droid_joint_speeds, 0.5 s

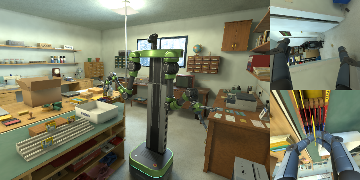R joints 90 11 129 21 -103 -163, 186 -619 169, 39 12 -91, -8 99 9, 0, tips 0 -8 145, 12 7 146, -12 7 146. L joints 56 0 133 0 -101 0, 376 637 194, 54 78 -31, -18 -25 -95, 126, tips 0 75 145, 12 -74 147, -12 -74 147. Torso joints 612. Base. Camera 1401 762 587, -79 -58 -22, -60 80 1

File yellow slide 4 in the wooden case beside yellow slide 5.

[-0.07, 0.00, 0.00, -0.06, 0.01, 0.03, 1.00, 0.000, 0.000, 0.000, 0.000, 0.000, 0.000, 0.000, 0.000, 0.000, -0.06, 0.02, -0.05, -0.05, 0.01, 0.03, 0.00, 0.000, 0.000, 0.000, 0.000, 0.000, 0.000, 0.000, 0.000, 0.000, 0.000, -0.152, -0.006, 0.000]
